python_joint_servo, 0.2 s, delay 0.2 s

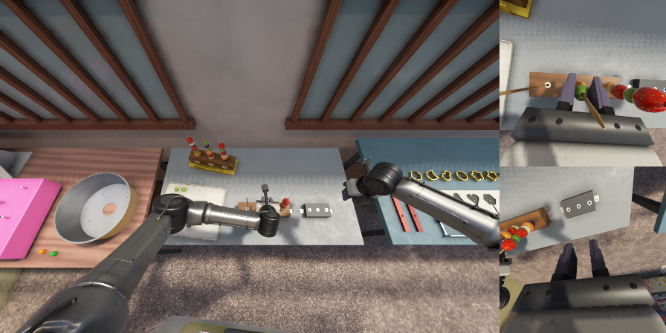R joints 69 66 -94 111 73 -72 48, 436 -355 318, 0 0 -100, 0 -100 0, 24. L joints 43 10 -97 95 3 -85 -83, 414 -50 188, 63 1 -78, 1 -100 0, 25. Torso joints 552. Base. Head 6 64. Camera 221 6 940, 43 4 -90, 10 -99 0
right.servo_j([1.206, 1.147, -1.646, 1.935, 1.273, -1.249, 0.842])
right.gripper.move(0.024)
left.servo_j([0.752, 0.171, -1.693, 1.651, 0.053, -1.479, -1.446])
left.gripper.move(0.025)
torso.move(0.552)
base.move(0.000, 0.000, 0.000)
head.move(0.101, 1.122)

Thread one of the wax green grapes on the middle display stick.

left.servo_j([0.730, 0.163, -1.706, 1.592, 0.031, -1.428, -1.431])
left.gripper.move(0.020)
head.move(0.102, 1.122)
